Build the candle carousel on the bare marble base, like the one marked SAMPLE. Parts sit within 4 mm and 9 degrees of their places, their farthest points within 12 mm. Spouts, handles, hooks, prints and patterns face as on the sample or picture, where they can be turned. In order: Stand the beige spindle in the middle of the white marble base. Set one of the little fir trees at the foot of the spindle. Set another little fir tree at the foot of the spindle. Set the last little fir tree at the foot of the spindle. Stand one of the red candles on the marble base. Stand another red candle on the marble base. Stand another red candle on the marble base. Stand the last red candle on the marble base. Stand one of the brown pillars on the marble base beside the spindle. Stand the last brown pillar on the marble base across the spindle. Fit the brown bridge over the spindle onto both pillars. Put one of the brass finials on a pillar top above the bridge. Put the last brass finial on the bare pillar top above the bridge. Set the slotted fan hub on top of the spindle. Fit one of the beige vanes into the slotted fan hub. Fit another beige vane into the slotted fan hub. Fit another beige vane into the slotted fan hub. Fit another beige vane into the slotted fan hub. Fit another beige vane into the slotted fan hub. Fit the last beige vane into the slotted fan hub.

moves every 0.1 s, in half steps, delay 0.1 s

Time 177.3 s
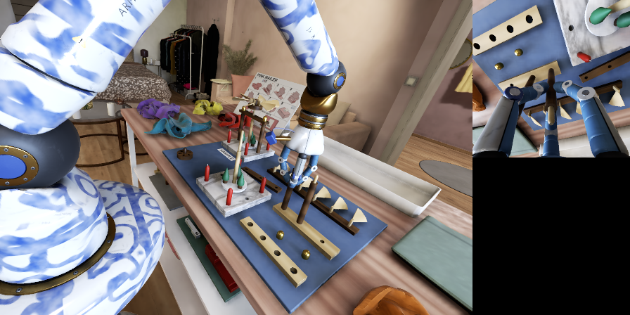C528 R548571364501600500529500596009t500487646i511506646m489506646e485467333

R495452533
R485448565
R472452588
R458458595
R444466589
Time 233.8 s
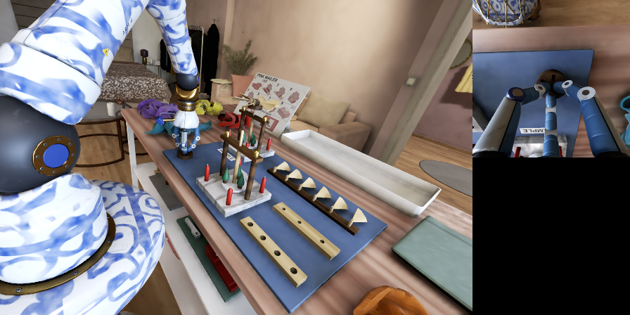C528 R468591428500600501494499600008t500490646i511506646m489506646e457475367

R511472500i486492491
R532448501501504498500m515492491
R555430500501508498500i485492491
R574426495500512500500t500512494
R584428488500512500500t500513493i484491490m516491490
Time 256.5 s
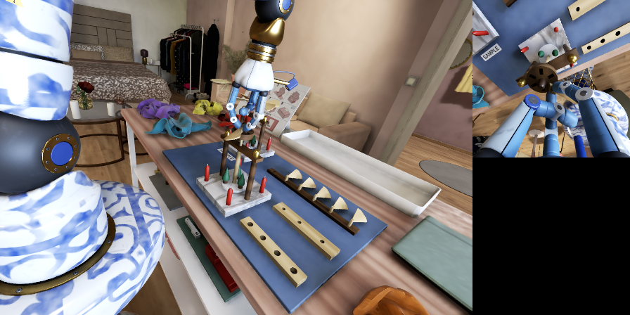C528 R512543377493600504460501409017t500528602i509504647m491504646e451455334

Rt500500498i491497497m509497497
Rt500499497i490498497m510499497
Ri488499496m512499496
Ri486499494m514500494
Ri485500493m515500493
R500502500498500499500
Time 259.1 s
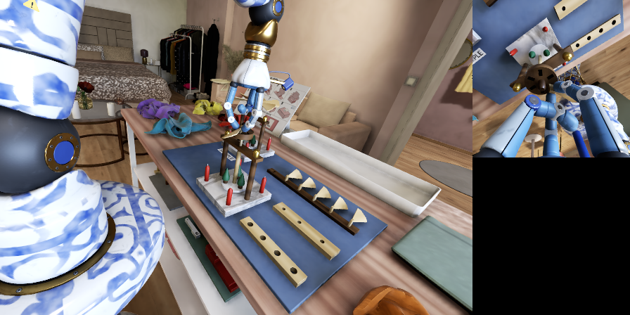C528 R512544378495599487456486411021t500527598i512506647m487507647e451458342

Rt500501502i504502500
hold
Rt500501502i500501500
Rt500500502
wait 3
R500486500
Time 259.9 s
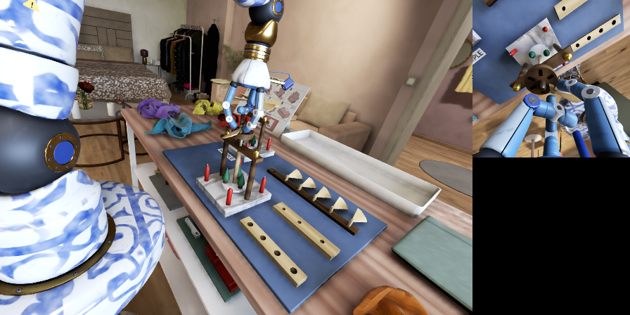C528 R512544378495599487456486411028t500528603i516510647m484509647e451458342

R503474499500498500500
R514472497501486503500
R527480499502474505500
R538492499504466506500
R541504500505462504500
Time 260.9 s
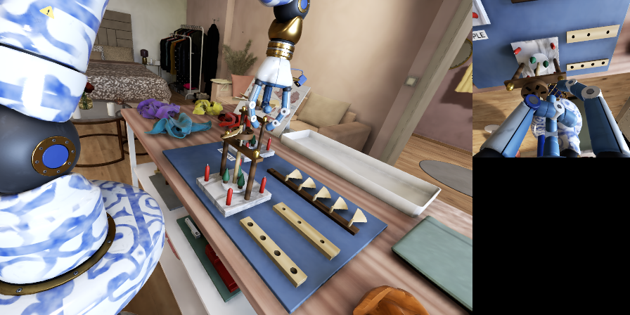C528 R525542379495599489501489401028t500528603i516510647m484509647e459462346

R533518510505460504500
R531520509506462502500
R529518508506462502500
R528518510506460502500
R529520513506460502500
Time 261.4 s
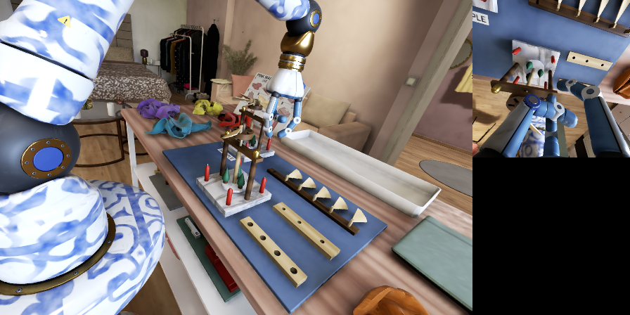C528 R534547381495599491536493407028t500528603i516510647m484509647e467466350

R527520514506462502500
R525520513504462502500
R525520513504462502500
R525520513504460502500
R524520515506460502500
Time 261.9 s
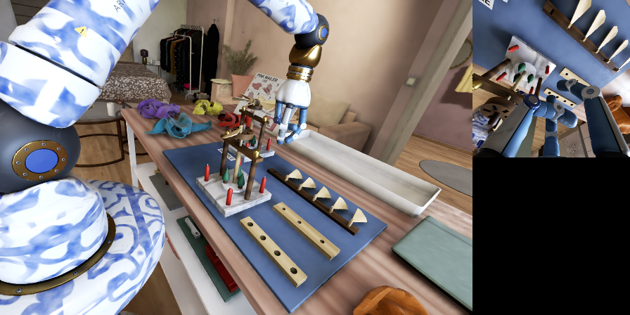C528 R541552384496600492567497426028t500528603i516510647m484509647e474470352

R524522515504462502500
R521522516504462502500
R521522516504460502500
R521522516504460500500
R519524517504462500500
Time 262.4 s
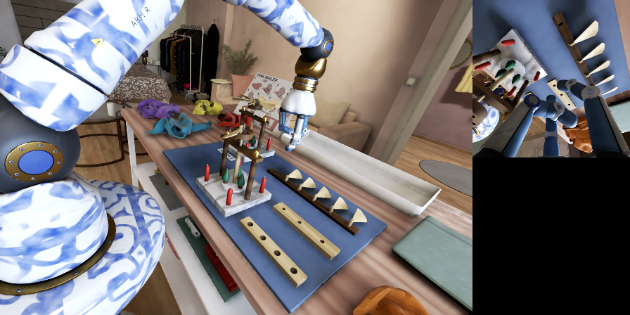C528 R547558388497600494589500455028t500528603i516510647m484509647e480475354

R518524519504462502500
R519526517504460502500
R518526519504460500500
R518526519504462500500
R516530518504462502500
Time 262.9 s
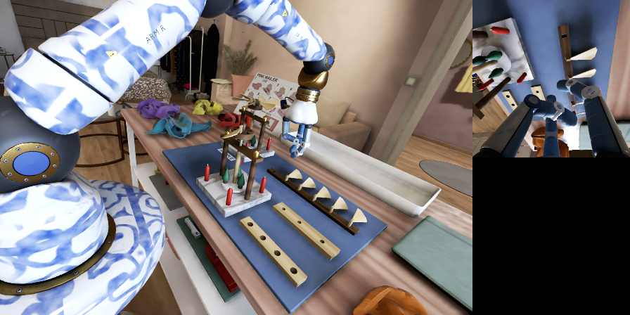C528 R553565393498600496600502491028t500528603i516510647m484509647e486481355

R516532518504460500500
R514532517504460500500
R512532518503462499500
R513536516503462499500
R509540515504462500500
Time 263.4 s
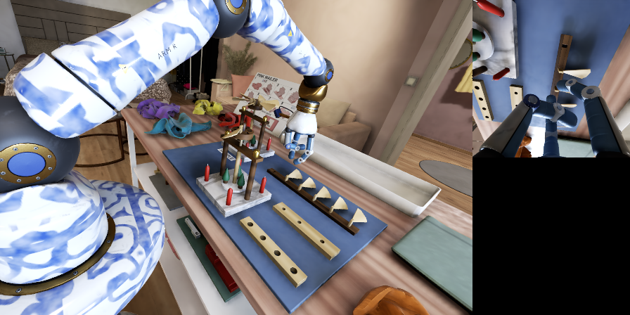C528 R557573398499600498596502527028t500528603i516510647m484509647e492488357

R508540512504462500500
R505538509503466499500
R502530505503476499500
R500518500501484498500
R500508500
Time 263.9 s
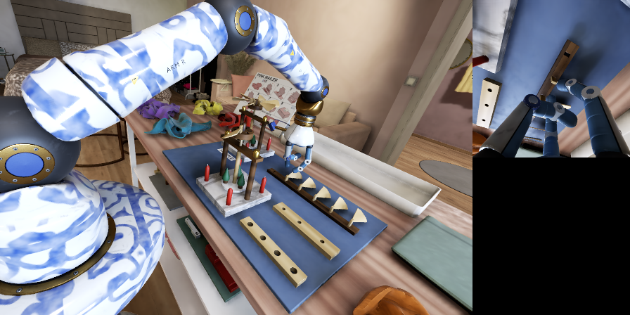C528 R559583401499600499583501555028t500528603i516510647m484509647e496493358

R500502500500498500500
hold
R500498500
hold
hold
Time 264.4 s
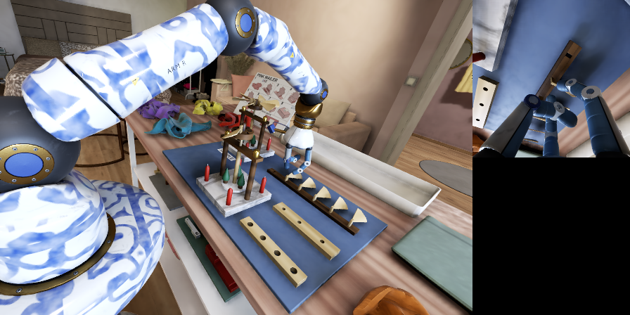C528 R559584401500600500582501558028t500528603i516510647m484509647e496494358

hold
hold
R500508500501502498500
R502518501
R501528503
R499534502501500498500
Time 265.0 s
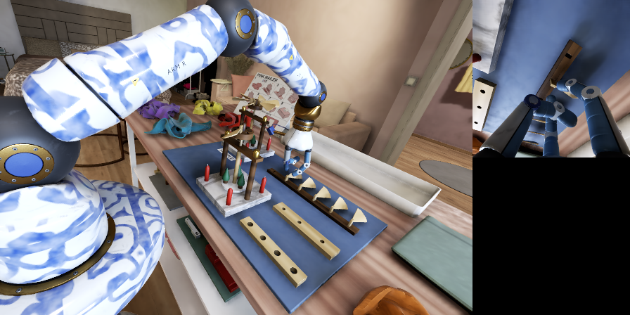C528 R559587401500600500582500557028t500528603i516510647m484509647e496494358

R500526500
R500514500
hold
hold
hold
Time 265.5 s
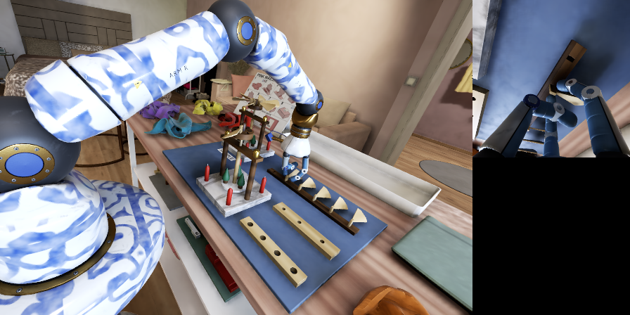C528 R559592401501600500582499557028t500528603i516510647m484509647e497496359

Ri495497501m506497500
hold
Ri494496500m506496500
Ri492495498m508495498
hold
Ri494497498
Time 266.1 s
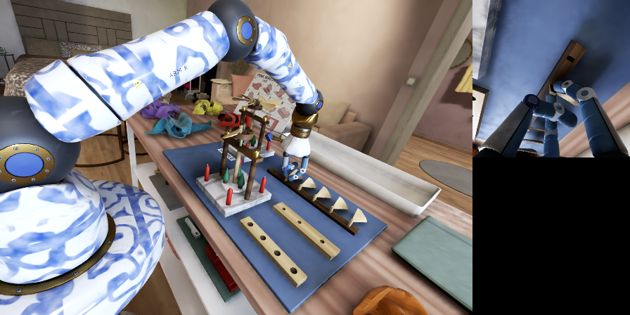C528 R559592401501600500582499557019t500528603i510506647m490506647e497496359

Ri491496496m508497497
Rt500500499i488496495m511497495
Rt500500497i487496493m513497493
Rt500500498i486497493m514498493
Ri486499493m515500493
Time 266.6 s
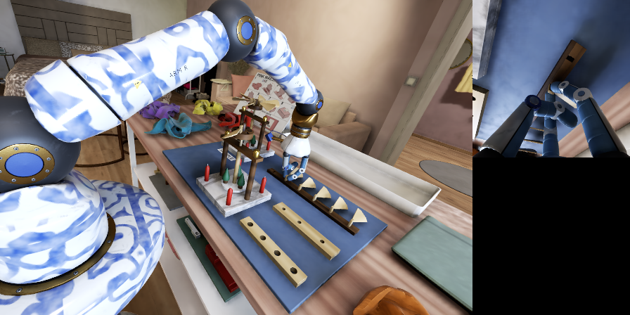C528 R559592401501600500582499557015t500528602i508503647m491503647e497496359

Ri485500493m516501493
hold
R500494500
R499484497500502500500
R496464494500508500500
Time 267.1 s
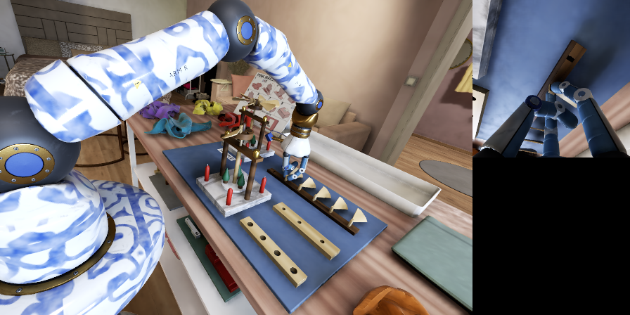C528 R559591401501600500582499557015t500528601i508504647m492504647e497496359

R494446489500518500500
R486438477499528502500
R479440467499536502500
R477444464500538500500
R474450465500540500500
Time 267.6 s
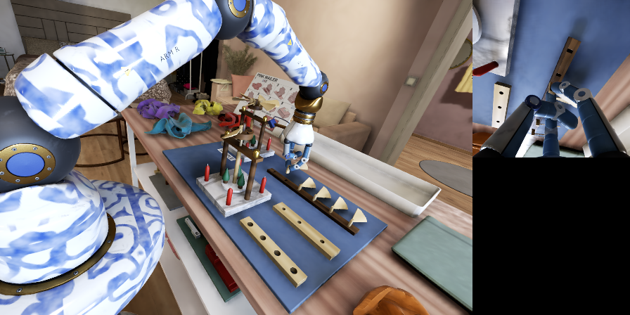C528 R556578397501600500592499540015t500528600i508504647m492504647e492486355

R472452468499540502500
R472454470497540501500
R471456472497540501500
R468456473499538502500
R467456475499538502500
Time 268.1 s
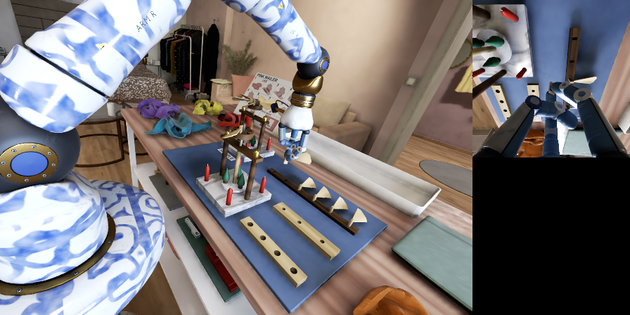C528 R549566389501600500600499504015t500528601i508504647m492504647e482474350

R467458477497540501500e459468489
R466460479498540499500e457470488
R465460480500538500500
R463458480499538502500
R460458481497540501500
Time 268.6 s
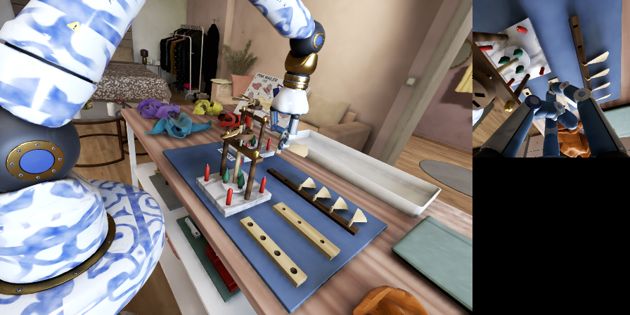C528 R539555383501600500595499468015t500528600i508504647m492504647e471465345

R456458485498540499500
R454458486500540500500
R451460487499540502500
R449462491499538502500
R446466494497536501500
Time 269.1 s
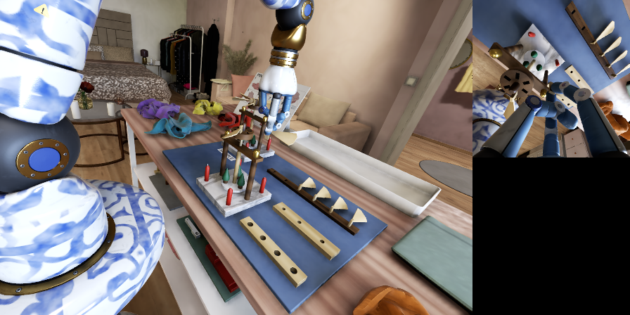C528 R527543379501600500577500436015t500528601i508504647m492504647e461458337

R445474496497534501500
R459490500500524500500
R478506501500516500500
R491510500
R497504501
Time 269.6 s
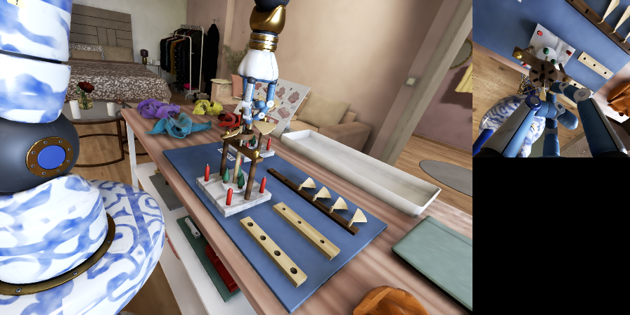C528 R516539378501600500558499418015t500528600i508504647m492504647e454454330

hold
hold
hold
hold
hold
R502502501501498503500
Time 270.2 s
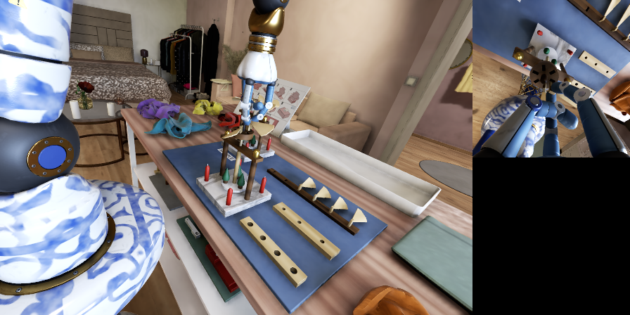C528 R515540378500600500557500418015t500528600i508504647m492504647e454454331

R504504500502498505500
R504506500502498505500
R503508499
R500508500
R500508500
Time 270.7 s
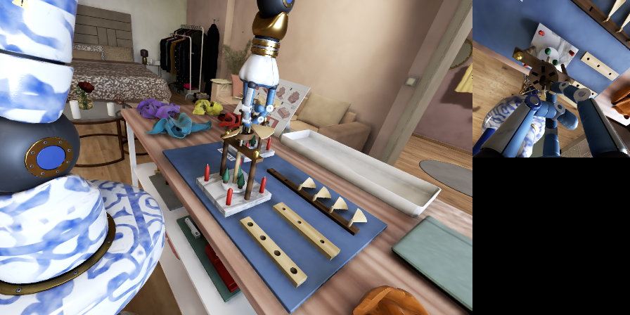C528 R516541378497600501558502419015t500528600i508504647m492504647e455455332

R500508500
R500508500
hold
hold
hold
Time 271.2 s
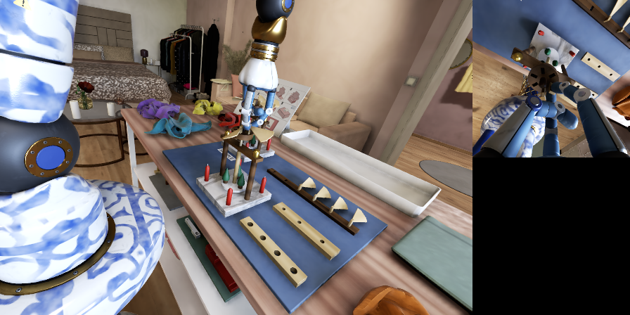C528 R516543378497600501558502419015t500528600i508504647m492504647e455455332

R499506497506502502500
R499510497510504507500
R501512498510502507500
R501514498507500505500
R500512500505500504500
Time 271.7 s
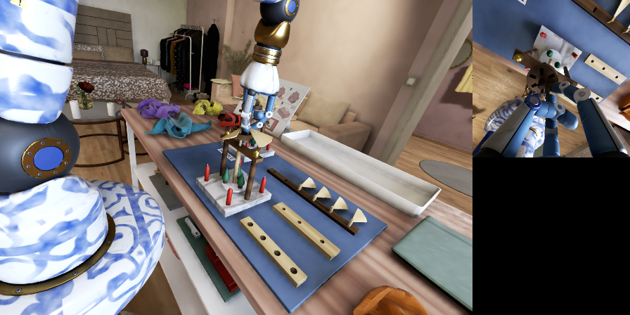C528 R516544378494600507557509418015t500528600i508504647m492504647e456455331

R500510500
R499508502496500498500
R497504503492500494500
R496498505489502491500
R496494505487502490500
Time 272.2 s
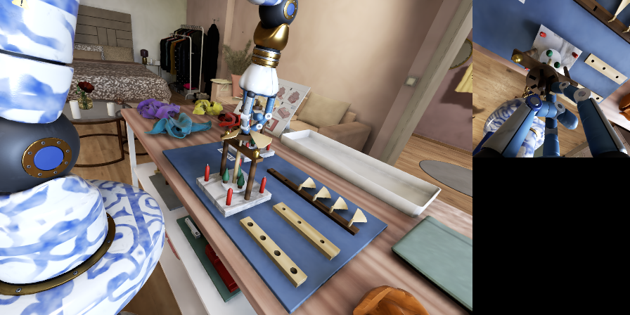C528 R516545378496600504557506418015t500528600i508504647m492504647e456455332

R498494504490500493500
hold
hold
hold
hold
Rt500500502i504503500m496503500
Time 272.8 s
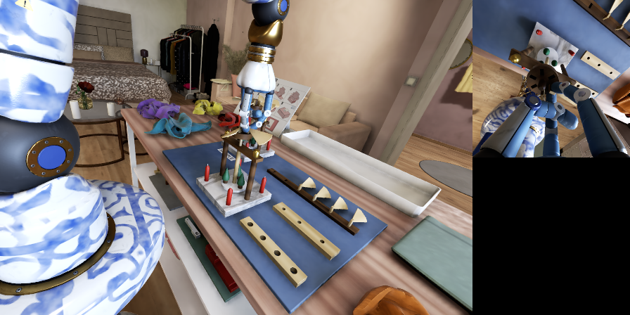C528 R516544378499600499556499417015t500528600i508504647m492504647e455455333

Rt500500501i505503500m495503500
Rt500499498i505503500m495503500
Ri506503500m494503500
Ri506503500m494503500
Rt500500499i504502500m496502500
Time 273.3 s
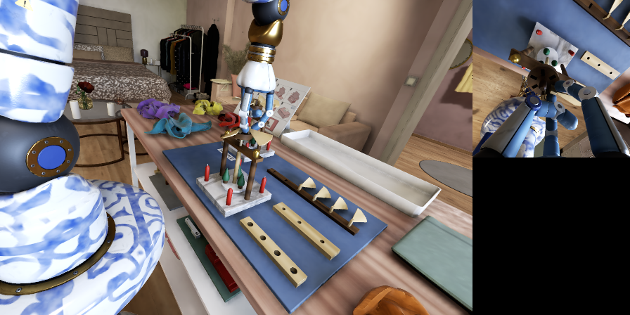C528 R516544378499600499556499417024t500527599i514508647m486508647e455455333

Ri501501500
Rt500500501
Rt500500501
Rt500501502
Rt500501502
Rt500501502
R500498500t500500502
R500488500t500500501
R501476503
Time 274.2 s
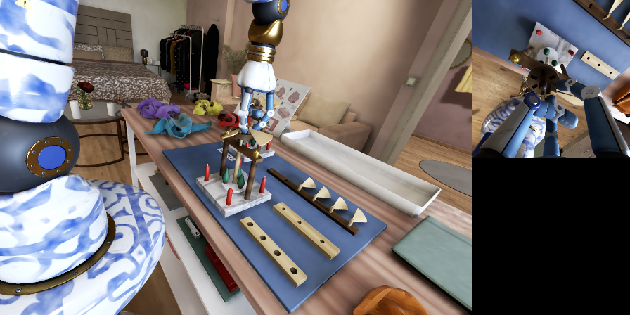C528 R516544378499600499556499417028t500528602i516509647m483510647e455455333

R514474513500488500500
R530480526500476500500
R546498535500466500500
R553516538502462501500
R555526533502460501500
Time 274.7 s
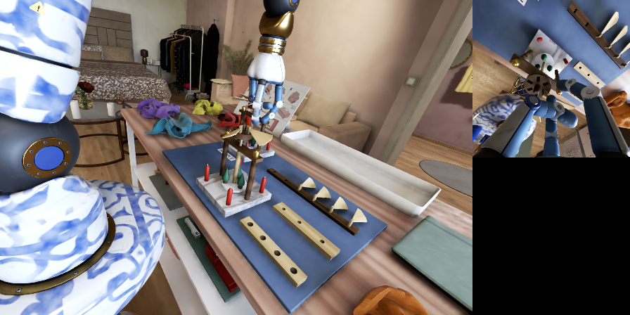C528 R523540384499600498571499430028t500528602i516509647m483510647e458457337

R553530528502460501500
R551530522503460499500
R550532520503462499500
R548532514503462499500
R548532510502460501500
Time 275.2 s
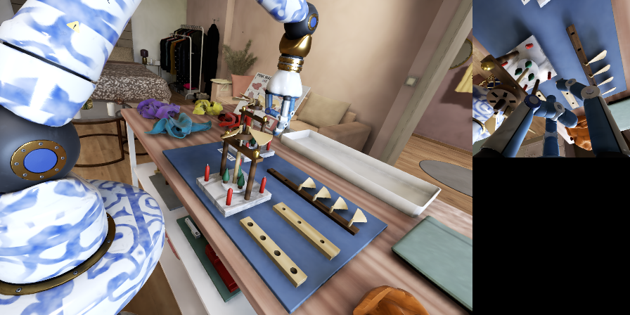C528 R537548391499600499591500460028t500528602i516509647m483510647e470466348

R547534507503460499500
R547536507503462499500
R546536505503462499500
R548538501503460499500
R546540498503460499500
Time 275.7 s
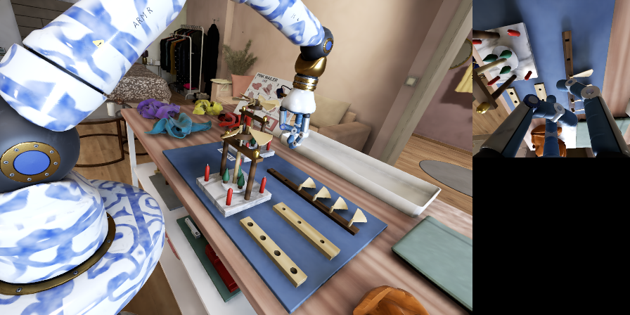C528 R550558392499600500600501495028t500528602i516509647m483510647e481474351

R545540498501460498500
R543544497501460498500
R542548494502462501500
R539552491502462501500
R534556491501462498500
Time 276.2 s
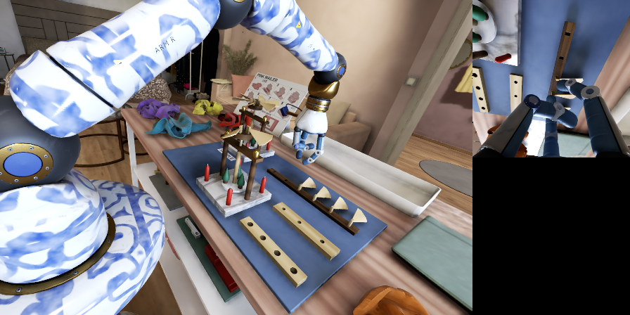C528 R561570391499600500595501532028t500528602i516509647m483510647e492484352

R527558492501464498500
R521556492501468498500
R511542494503478499500
R503526497503486499500
R500512500
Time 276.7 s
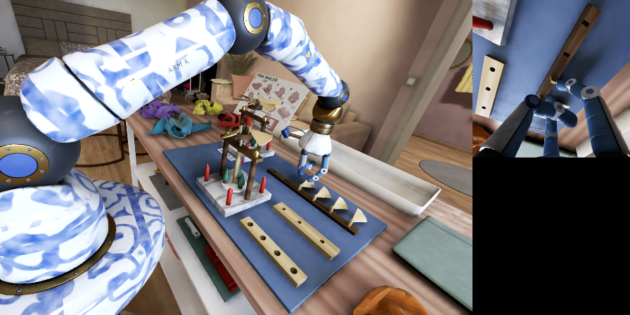C528 R567583389500600501583500556028t500528602i516509647m483510647e500492352

hold
hold
hold
R500500500
hold
hold
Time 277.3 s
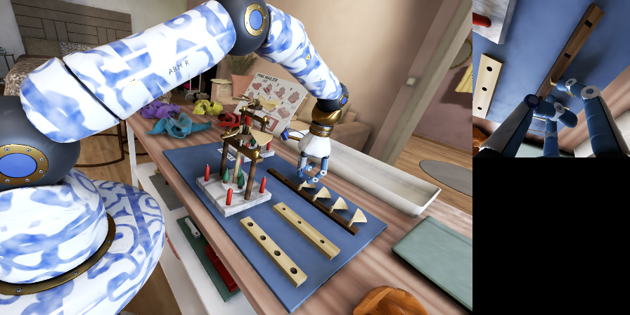C528 R567584389500600501582499558028t500528602i516509647m483510647e500493352

hold
R500508500498500499500
R499516502
R499528502498500499500
R498534499
R500526500
